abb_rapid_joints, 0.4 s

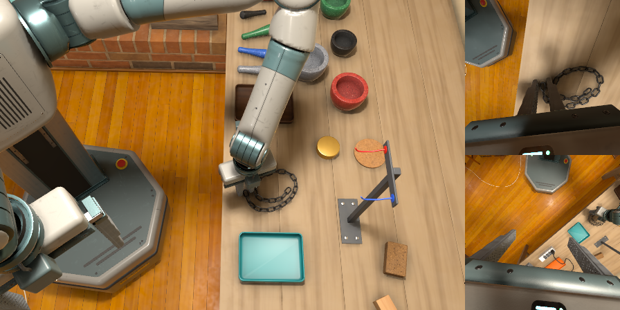R joints 128 13 -93 86 -53 97 -105, 523 14 1290, 0 0 -100, 0 100 0, 128. L joints -64 128 19 122 75 -40 48, 445 395 795, 0 0 -100, 31 95 0, 21. Torso joints 712. Camera 724 117 1862, -32 27 -91, 61 79 1
T_ROB_R: MoveAbsJ [128.0,12.6,-93.2,86.2,-53.4,97.5,-105.0], vmax, fine, tool0;
T_ROB_R: g_MoveTo 128.0;
T_ROB_L: MoveAbsJ [-63.8,127.7,19.1,121.8,75.5,-40.1,48.2], vmax, fine, tool0;
T_ROB_L: g_MoveTo 20.6;
Set_torso [711.6];

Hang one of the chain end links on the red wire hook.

T_ROB_R: MoveAbsJ [128.0,12.6,-93.2,86.1,-53.3,97.5,-105.0], vmax, fine, tool0;
T_ROB_L: MoveAbsJ [-64.3,128.0,19.2,121.4,75.5,-39.7,48.4], vmax, fine, tool0;
